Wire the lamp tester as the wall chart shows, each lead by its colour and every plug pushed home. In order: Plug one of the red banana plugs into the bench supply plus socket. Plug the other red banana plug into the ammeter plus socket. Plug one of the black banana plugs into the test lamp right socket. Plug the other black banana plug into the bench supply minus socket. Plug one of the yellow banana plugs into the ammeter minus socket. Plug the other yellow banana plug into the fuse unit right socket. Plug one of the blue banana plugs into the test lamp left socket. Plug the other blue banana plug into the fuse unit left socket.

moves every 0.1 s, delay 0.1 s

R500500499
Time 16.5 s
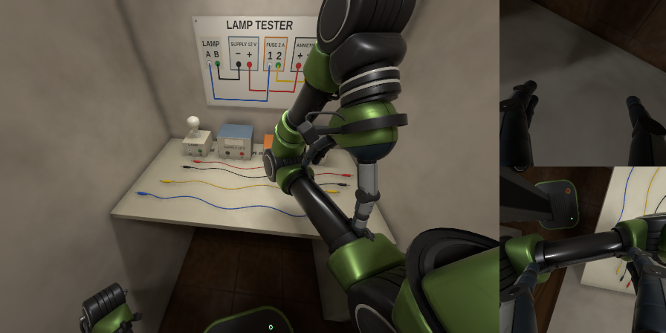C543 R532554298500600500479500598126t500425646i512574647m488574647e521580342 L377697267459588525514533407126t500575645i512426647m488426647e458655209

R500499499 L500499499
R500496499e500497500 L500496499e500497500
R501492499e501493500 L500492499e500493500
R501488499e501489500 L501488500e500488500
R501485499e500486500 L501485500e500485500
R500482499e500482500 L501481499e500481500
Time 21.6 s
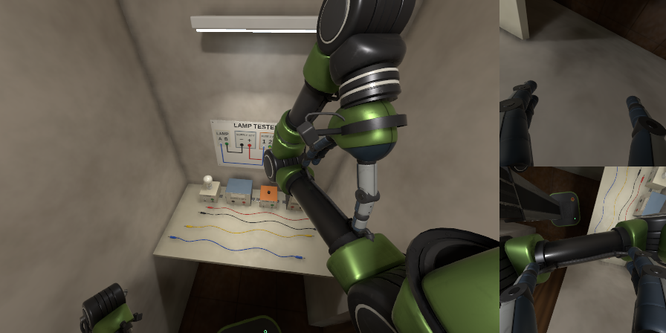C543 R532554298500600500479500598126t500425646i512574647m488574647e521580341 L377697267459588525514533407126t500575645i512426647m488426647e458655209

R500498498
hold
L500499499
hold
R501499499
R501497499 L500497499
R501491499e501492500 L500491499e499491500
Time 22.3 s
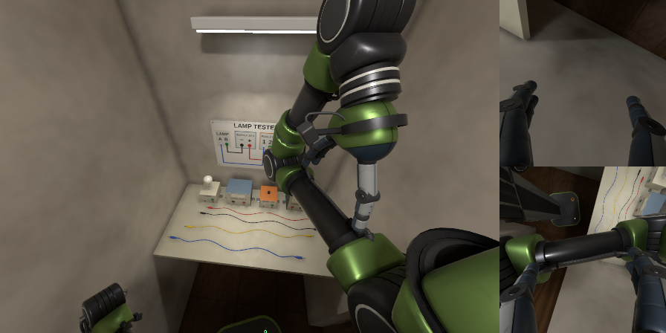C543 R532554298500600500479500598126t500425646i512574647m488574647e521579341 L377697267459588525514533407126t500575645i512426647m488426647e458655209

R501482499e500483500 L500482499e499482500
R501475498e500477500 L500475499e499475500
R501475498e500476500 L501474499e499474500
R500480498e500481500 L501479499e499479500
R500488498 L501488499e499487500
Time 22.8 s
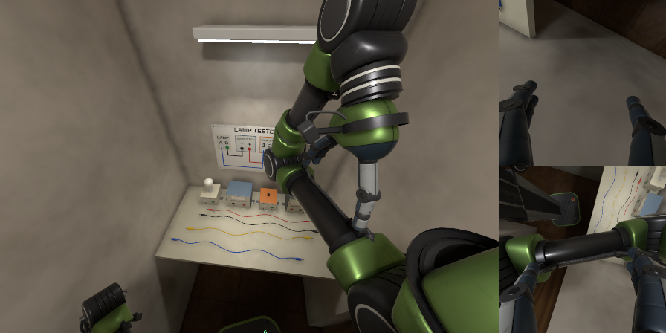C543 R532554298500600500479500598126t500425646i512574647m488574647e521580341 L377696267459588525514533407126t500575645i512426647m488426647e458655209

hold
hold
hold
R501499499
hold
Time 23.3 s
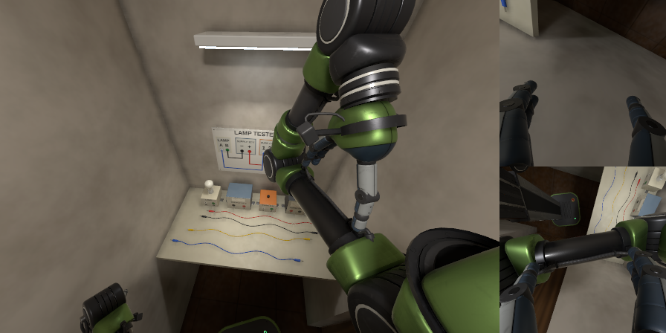C543 R532554298500600500479500598126t500425646i512574647m488574647e521580341 L377697267459588525514533407126t500575645i512426647m488426647e458655209

hold
hold
L500499499
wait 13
R501504497493500498500t500508500i500492500m500492500 L503501507501501500500t500491500i500509500m500509500
R501508496485500496500t500512500i500488500m500488500 L507503516503502500500t500488500i500512500m500512500
R501513496473500493500t500511500i500489500m500489500 L513506527505503499500t500489500i500511500m500511500
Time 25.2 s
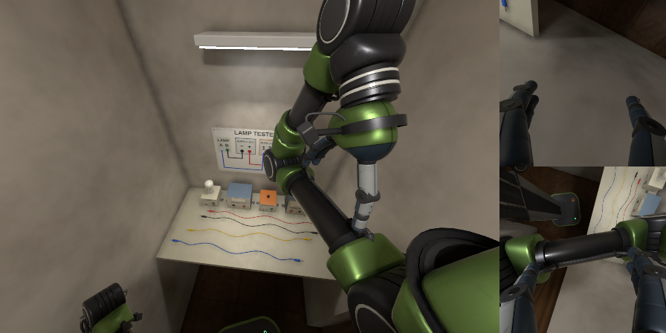C543 R532556298502600493479507597116t500432646i512566647m488566647e521584341 L378697269460588527513534407116t500567646i512434647m488434647e457655209

R501516496465500491500t500510499i500490499m500490499 L519509533506503498500t500489500i500511500m500511500
R501516496458500489500t500511500i500489500m500489500 L525511534507503496500t500489500i500511500m500511500
R501515496455500488500t500511500i500489500m500489500 L530512531507503495500t500489500i500511500m500511500
R501513498453500487500t500512500i500488500m500488500 L534513523506503493500t500489500i500511500m500511500
R501512500453500487500t500511497i500489496m500489496 L537513516506502492500t500489497i500511496m500511496
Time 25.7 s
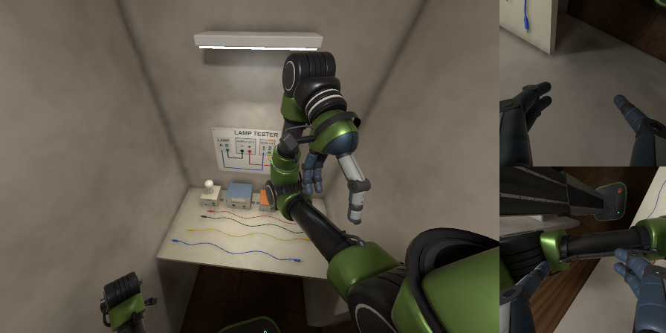C543 R533561295515580442484560579086t500448646i512551647m488551647e525615328 L388701282464587535511541410086t500552646i512449647m488449647e453655206

R499510504453501488500t500511492i500489491m500489491 L538514510505502491500t500489493i500511492m500511492
R498509508453501488500t500513486i500487485m500487485 L539514510505502491500t500488486i500513485m500513485
R497510514452501488500t500507497i500498500m500498500 L538514515504502491500t500493495i500502500m500502500
R496512518452501488500t500512497i500493499m500493499 L536514521503502490500t500488497i500507499m500507499
R494514523452501488500t500503495i500498496m500498496 L534514526502501490500t500497495i500502496m500502496
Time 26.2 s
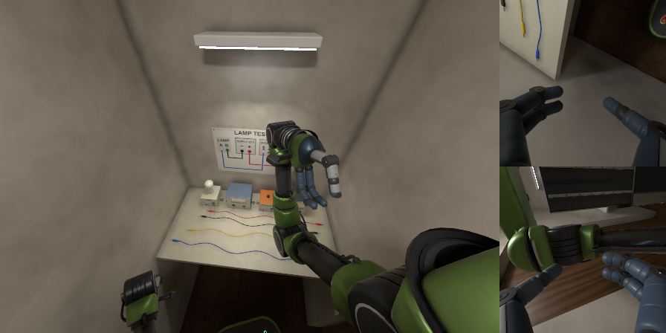C543 R532565299524510403501599510053t500466637i512536639m488536639e533643302 L406708290478588542515546412053t500534636i512464640m488464640e449654203

R493517526452501488500t500507496i500492495m500492495 L533514527501501490500t500492496i500508495m500508495
R493522530453502488500t500513495i500489496m500489496 L528511524501501491500t500487494i500511495m500511495
R493527532453502488500t500497500i500502500m500502500 L522508518500502493500t500503499i500497500m500497500
R492533534453502488500t500493497i500504497m500504497 L513504509t500507498i500496497m500496497
R492539535452502488500i500506497m500506497 L506502503499501498500
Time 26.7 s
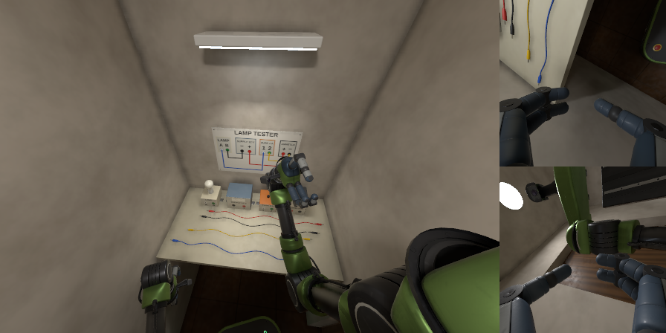C543 R529571312518445419516583447038t500473632i512528634m488528634e542657270 L417713299488590543519544412038t500527631i512471634m488471634e444656208

R492547535452502488500 Li500498497m500498497
R493553536452502488500
R493560535453502488500
R494565533454502488500
R495569529455502489500
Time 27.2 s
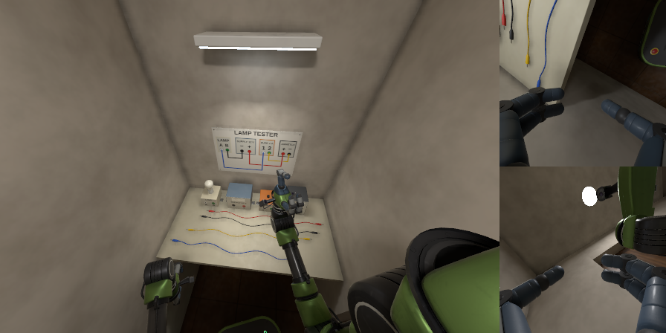C543 R525593330502403477524523406048t500467629i512532631m488532631e549658240 L418714300490590542519543412048t500533630i512468631m488468631e444657209

R497571526457503489500
R498572522458503489500
R500573519460502490500
R501574515461502490500
R502574513461502490500
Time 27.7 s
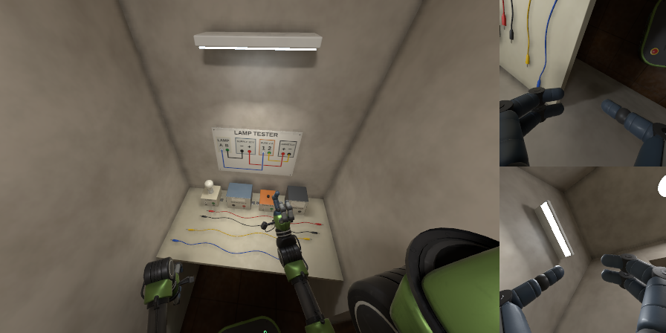C543 R523625343486410541519457411048t500467629i512532631m488532631e554653220 L418714300490590542519543412048t500533630i512468631m488468631e444657209

R502574511461503490500
R503573510461503490500
R503573509461502491500
R504572509460502491500
R505568509461503491500
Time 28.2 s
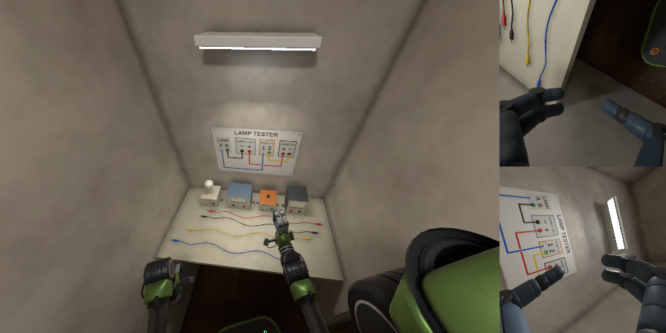C543 R524662350478456587505411456048t500467629i512532631m488532631e555649212 L418714300490590542519543412048t500533630i512468631m488468631e444657209

R506562508462503490500
R507554507463503491500
R506548506464502492500
R506541503465502493500
R507537500466502493500
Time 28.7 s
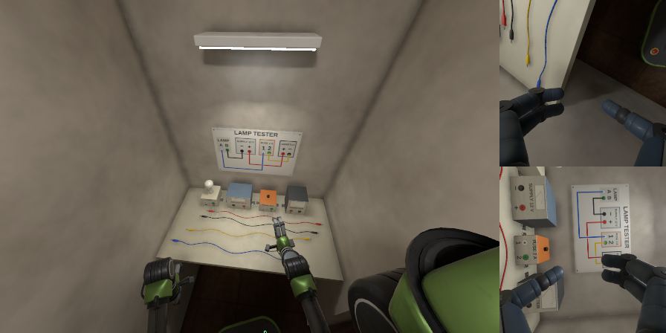C543 R527688353479511597492401509048t500467629i512532631m488532631e553651217 L418714300490590542519543412048t500533630i512468631m488468631e444657209

R508533493466502493500
R508531487465502493500
R509530477463502493500
R510530469462502493500
R512529458462501493500
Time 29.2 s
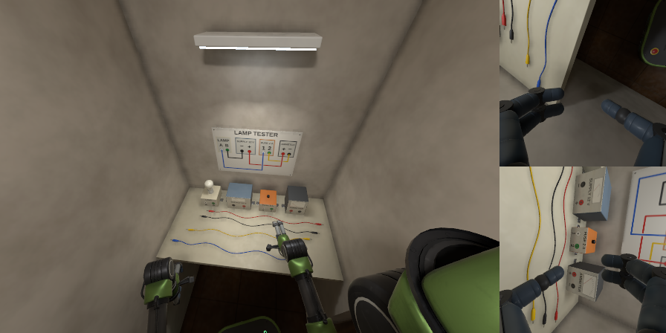C543 R530702347485556581485417554048t500467629i512532631m488532631e550655228 L418714300490590542519543412048t500533630i512468631m488468631e444657209

R512528451462501494500
R511522452467501495500
R508517459474501496500
R505510474485501498500
hold
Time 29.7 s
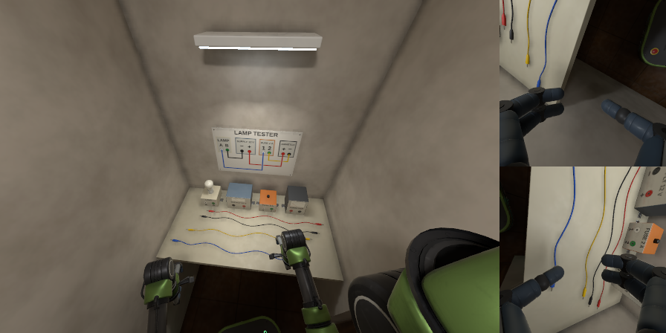C543 R535713328491588546481453586048t500467629i512532631m488532631e549657232 L418714300490590542519543412048t500533630i512468631m488468631e444657209

R501501496498500500500
hold
hold
hold
hold
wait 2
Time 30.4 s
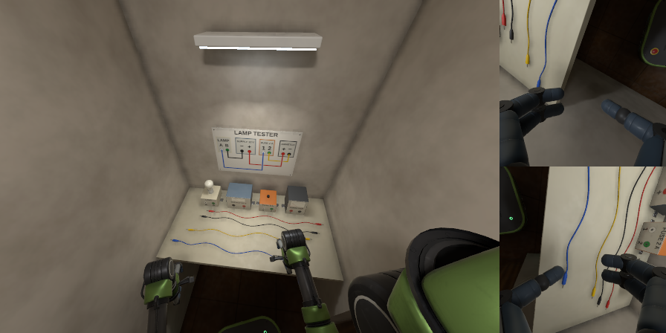C543 R535714326492590543481456588048t500467629i512532631m488532631e549657232 L418714300490590542519543412048t500533630i512468631m488468631e444657209

L500499498
hold
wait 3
B506501496
B516502488
B528503479
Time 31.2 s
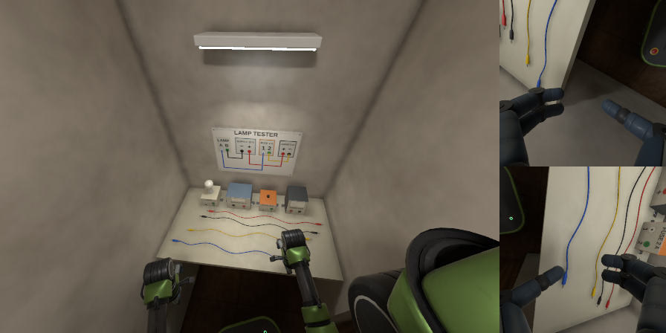C543 R535713327491590543481456588048t500467629i512532631m488532631e548657235 L417713301490590543519544412048t500533630i512468631m488468631e443657211

B538504471
L499502506 B547505465
B553506460
B557506457
B559505455
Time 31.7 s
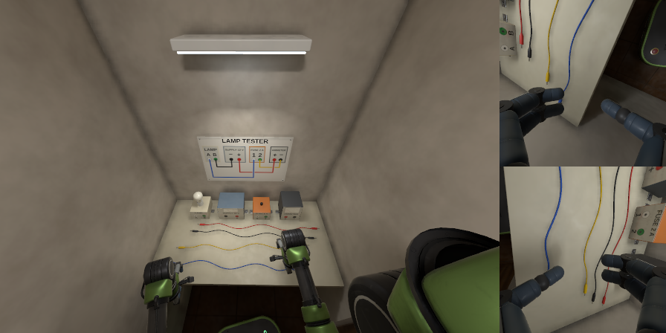C543 R535714326492590543481456588048t500467629i512532631m488532631e549657235 L418714300490590542519543412048t500533630i512468631m488468631e443656213

B558505455
B555505458
B549505463
B542504469
B532504476
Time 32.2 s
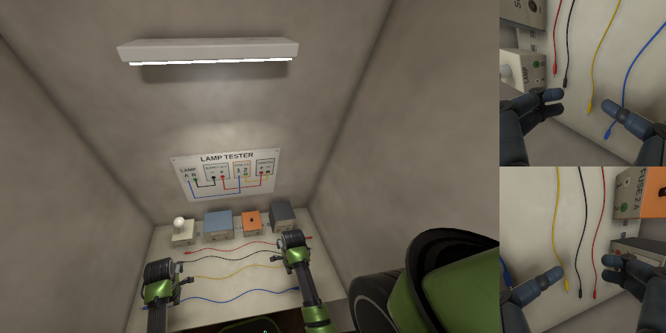C544 R535714325492590542481457588048t500467629i512532631m488532631e550656231 L418714299490590542519543412048t500533630i512468631m488468631e444656207

B521503484
B509501492
hold
hold
hold
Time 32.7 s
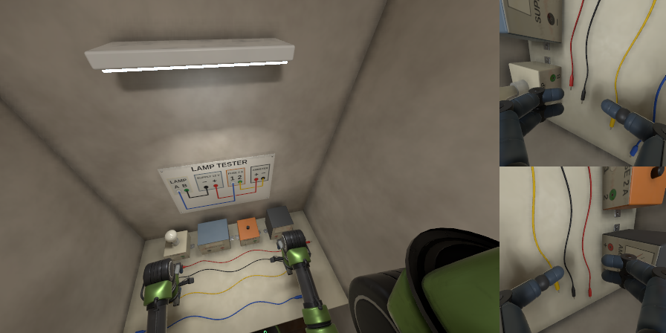C543 R535713325492590543481456588048t500467629i512532631m488532631e549656231 L418713299490590542519543412048t500533630i512468631m488468631e444656208

hold
hold
hold
hold
hold
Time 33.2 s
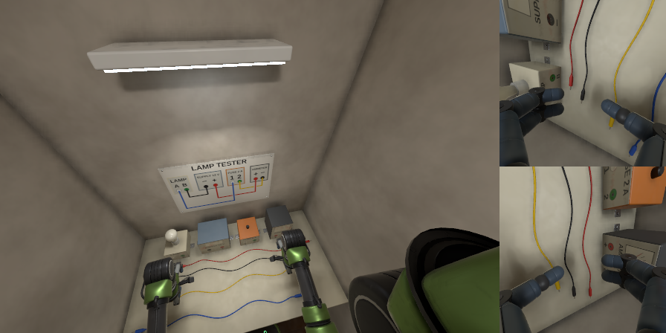C543 R535714326492590543481457588048t500467629i512532631m488532631e549657232 L418714300490590542519543412048t500533630i512468631m488468631e444656208

hold
R513503506498500499500t500508500i500493500m500493500 L496505500498500500500
R526508516495500498500t500505500i500497500m500497500 L491512504496500499500
R543514528493501497500t500506498i500496499m500496499 L485520507493500498500
R554518536492500495500t500503500i500497500m500497500 L481525509491500498500
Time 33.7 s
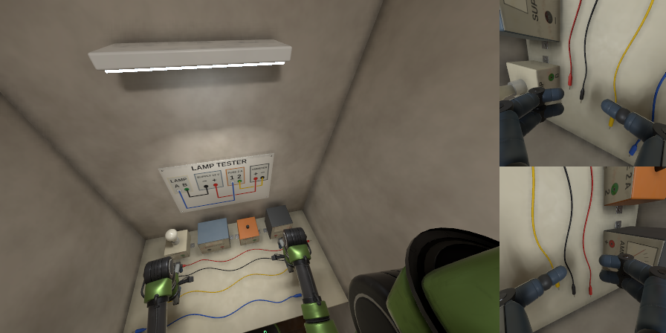C543 R540715330493591540480460589039t500472629i512528631m488528631e547658240 L416716301490591540519541411048t500533630i512468631m488468631e443657214

R562520539491500494500t500504500i500495500m500495500 L478528510490500498500
R564522540489500493500t500504501i500495500m500495500 L478529509490500498500
R562527538485501494500t500504500i500495500m500495500 L479528508490500498500
R556532535481502495500t500504498i500497499m500497499 L479527507490501498500
R543532527480503498500t500502500i500498500m500498500 L482523506492501499500
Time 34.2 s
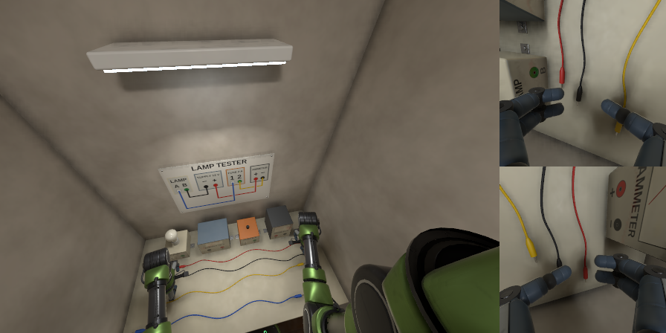C543 R570728347500598520478481596026t500478629i512522630m488522630e549657269 L406730305494597524520525405048t500533630i512468631m488468631e438659229

R530528519481504499500t500504499i500497499m500497499 L486518505494500499500
R516517509487503500500t500500501i500499500m500499500 L492511503
R507508503t500503499i500497499m500497499 L496505501498500500500
Rt500498501i500500501m500500501
hold
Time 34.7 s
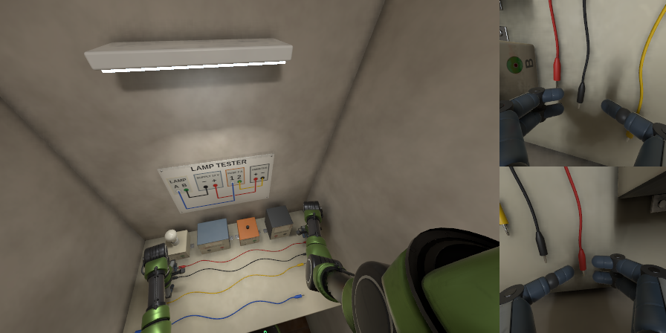C543 R578736351500600502482498598021t500481628i512519630m488519630e555651287 L402735306495598518520519404048t500533630i512468631m488468631e435658235

hold
hold
hold
hold
L500499499
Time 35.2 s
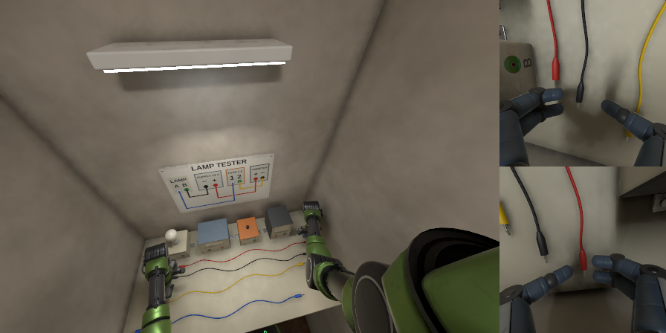C543 R578736352501600502482498598024t500479629i512520631m488520631e555651288 L402735306495598518520519404048t500533630i512468631m488468631e435658235

R500498498
hold
hold
hold
hold
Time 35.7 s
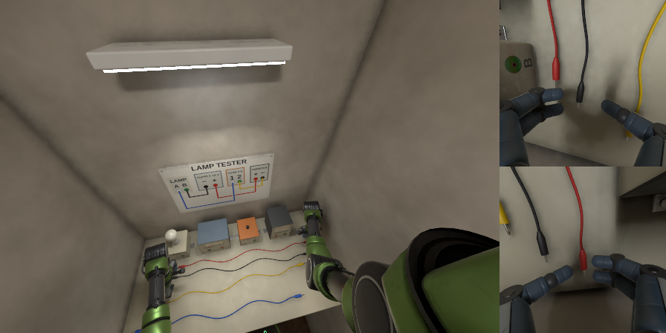C543 R578735351501600502482498598024t500479629i512520631m488520631e555651288 L402735306495598518520519404048t500533630i512468631m488468631e435658235

L499504498496503501500
L498509497492506501500
L497515497489508501500
L497518497489507500500
L498517498491504499500
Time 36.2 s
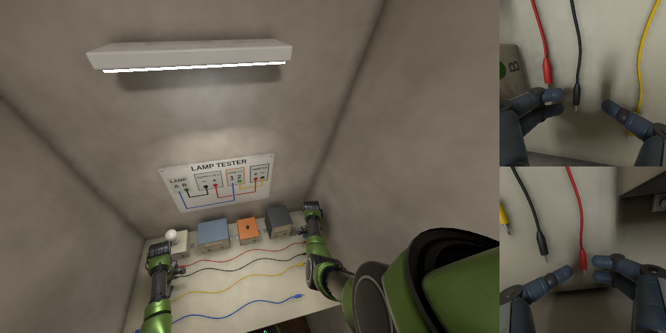C543 R578735351501600502482498598024t500479629i512520631m488520631e555651288 L401740305495600507512508401048t500533630i512468631m488468631e433658241

L499513499493502499500
R500499498 L500507499
L500503499498500500500
hold
hold
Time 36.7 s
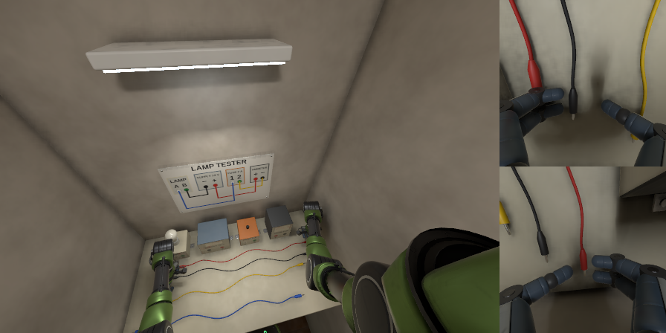C543 R578735351501600502482498598024t500479629i512520631m488520631e555651288 L401743305496600500510501401047t500533629i512468631m488468631e431657247

hold
L500500498t500501501
L501498497
L501498493
L502498488t500501501
L503499483
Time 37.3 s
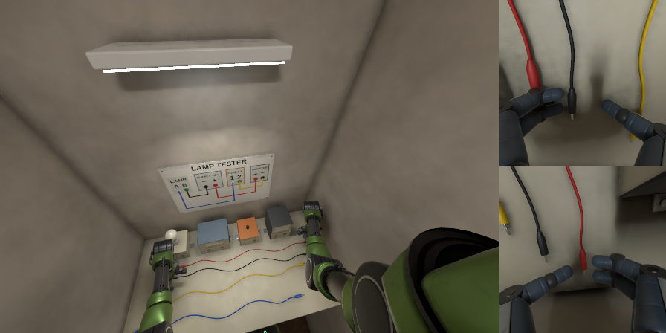C543 R578735351501600502482498598024t500479629i512520631m488520631e555651287 L402742303496600501511501401048t500533630i512468631m488468631e432657244

L504499480
L504500480t500500499
L504498483501500500500
L502492489505500500500
L501485495509500501500t500504506i500496506m500496506
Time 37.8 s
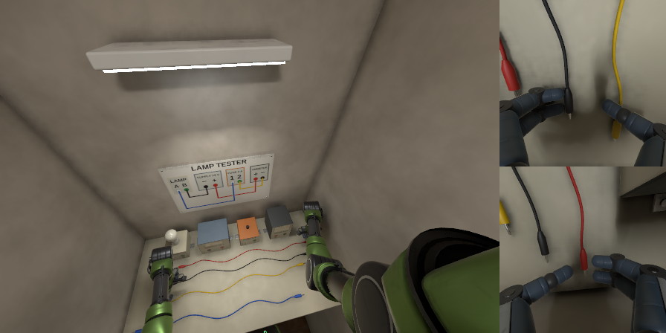C543 R578735351501600502482498598024t500479629i512520631m488520631e555651288 L403742296496600502510502401048t500533629i512468631m488468631e435658236

L500485500508501501500t500512516i500491515m500491515
L501490503505502502500t500519515i500484514m500484514
L501494507502503502500t500520509i500480509m500480509
L501496509501504502500i500485503m500485503
L501495510501505502500
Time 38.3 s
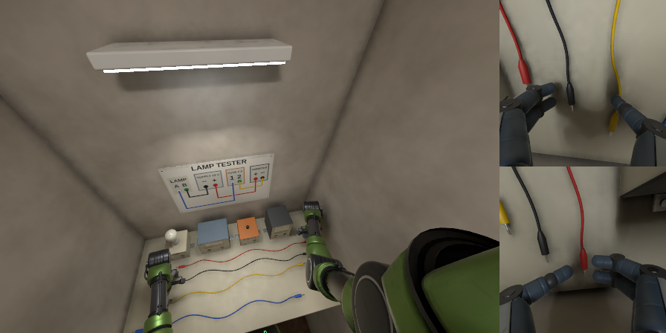C543 R578735351501600502482498598024t500479629i512520631m488520631e555651288 L403737298494599510508511401090t500555646i512448647m488448647e437659232

L502495510502505502500
L502494510502505502500
L502495510502505502500
L502495510501505502500
L502495510501505502500
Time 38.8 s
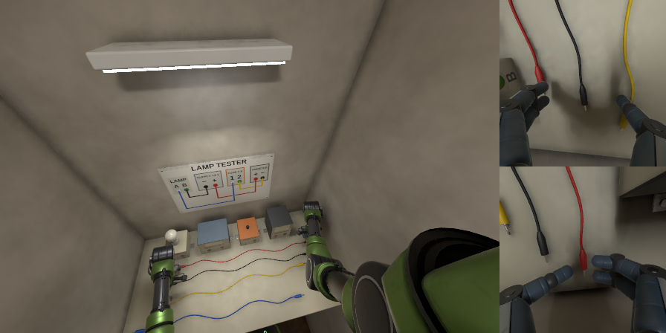C543 R578735351501600502482498598024t500479629i512520631m488520631e555651288 L404735302492599513500513401099t500559646i512442647m488443647e437659233

L501494510501505502500
L501494509502505502500
L501495508502504502500
L501497505501503501500
L500498503
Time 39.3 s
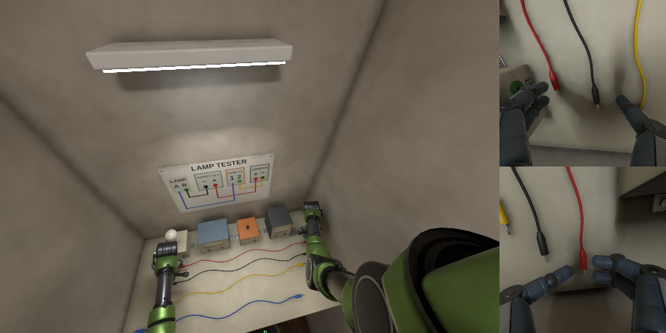C543 R578735351501600502482498598024t500479629i512520631m488520631e555651288 L405733307490598516492515401099t500559646i512442647m488443647e436658234

L500499500500501500500
hold
hold
L500502505498501501500
L500504509495502502500
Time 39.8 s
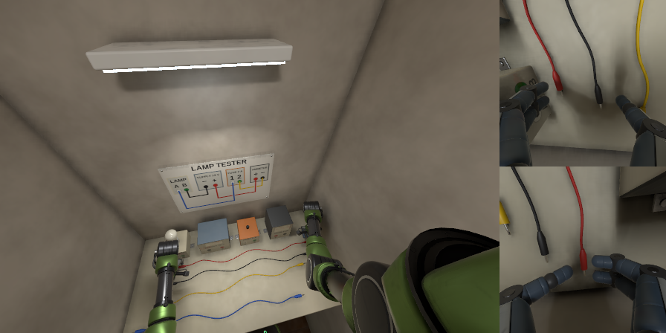C543 R578735351501600502482498598024t500479629i512520631m488520631e555651288 L405733308490598515491514401099t500559646i512442647m488443647e436658235

L500509511493502502500
L500512508492500501500
L499512504493499500500
L500509501495499500500
L500505496
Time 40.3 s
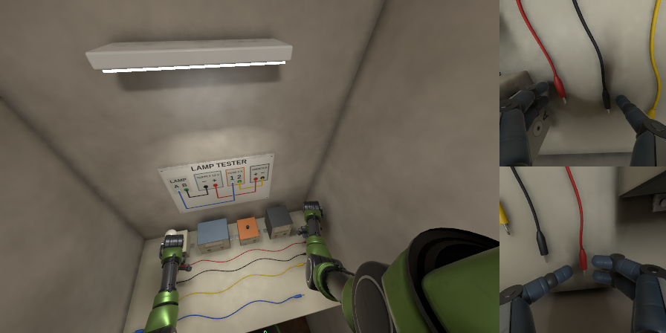C543 R578736351501600502482498598024t500479629i512520631m488520631e555651287 L405738311488599505490503401099t500559646i512442647m488443647e434657245

L501502493
L502500487
L503500483
L504500480
L504500480
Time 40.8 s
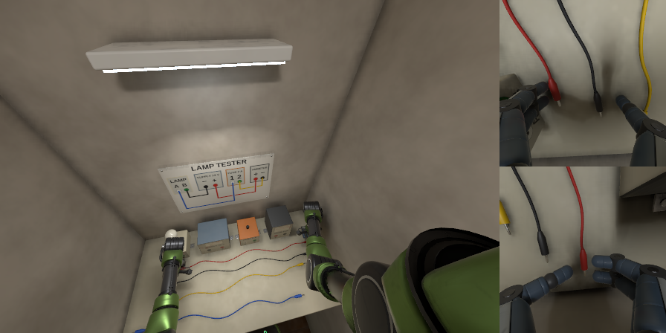C543 R578735351501600502482498598024t500479629i512520631m488520631e555651288 L406738306488599504490503401099t500559646i512442647m488443647e435658241

L503499484
L502500488
L501500493
L501499496
L500491498505500498500
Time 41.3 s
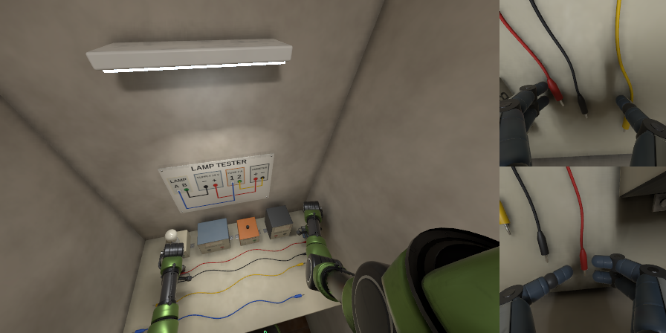C543 R578735351501600502482498598024t500479629i512520631m488520631e555651288 L407738301488599504490503401099t500559646i512442647m488443647e436658236

L500484499510499497500t500497500i500504500m500504500
L501486502510497496500t500489500i500512500m500512500
L502493506507495497500t500489500i500512500m500512500
L504501512504492497500t500489498i500512496m500512496
L505504517503489496500t500489492i500512490m500512490
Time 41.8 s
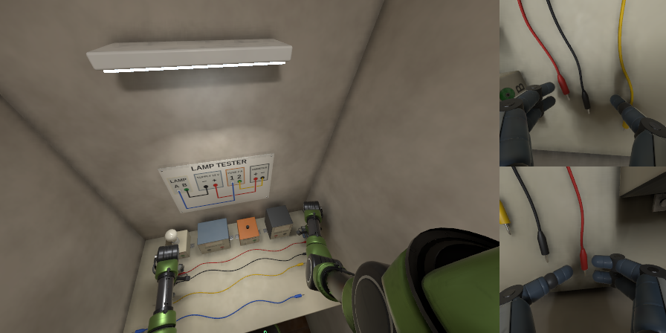C543 R578735351501600502482498598024t500479629i512520631m488520631e555651288 L408734304492599515496514401075t500547645i512455646m488455646e437659232

L506505519502488495500t500488487i500514485m500513485
L506504518502488495500t500488486i500512488m500511488
L505503514502490496500t500489491i500510494m500510494
L504502510502492497500t500489496i500510498m500510498
L502501505t500491498i500506499m500506499
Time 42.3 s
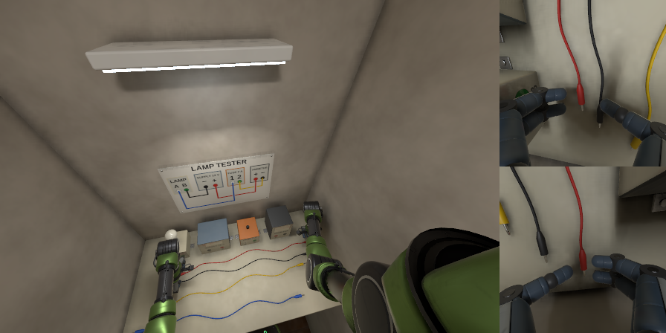C543 R578735351501600502482498598024t500479629i512520631m488520631e555651287 L410736311495599516513517402037t500528630i512474631m488474631e435658238

L501500502501498499500t500494499i500506499m500506499
Lt500498499i500502499m500502499
Lt500494497i500505498m500505498
Lt500498500i500501500m500501500
Lt500494498i500504499m500504499
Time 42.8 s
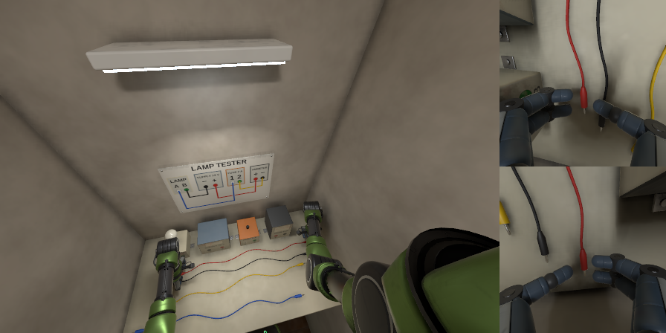C543 R578735351501600502482498598024t500479629i512520631m488520631e555651288 L411736312496598517515517403023t500520628i512480630m488480630e435658239

Lt500500501i500500501m500500501
R499500499 L500501499500499500500t500502502
R499506499499500500500 L500506499497497499500t500503502
R498512499 L499511500493493498500
R498517499499500500500 L499516501490491498500
R498518498499500500500 L499517501489490497500
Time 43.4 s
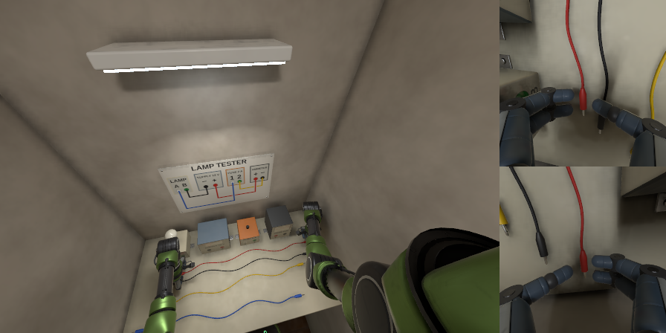C543 R577738351501600501482499598024t500479629i512520631m488520631e555650290 L411739312496599512520513403023t500521629i512481630m488481630e433657245

R498515499 L499514500491492497500
R499511498 L499509499493494498500
R499506498 L499505499496496499500
R499504498500500500500 L500504499
Rt500499502 Lt500501502
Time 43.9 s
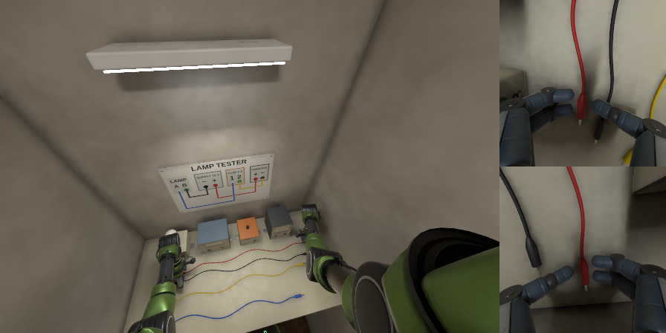C543 R577743352501600500482500598023t500480628i512520631m488520631e556649294 L410743313499600500530500405022t500520628i512481630m488480630e430655254

hold
Lt500502503
Rt500502502i500496500m500496500 Lt500498502i500504500m500504500
Rt500503501i500495500m500495500 Lt500497502
Rt500503501i500495500m500495500 Lt500497501i500505500m500505500
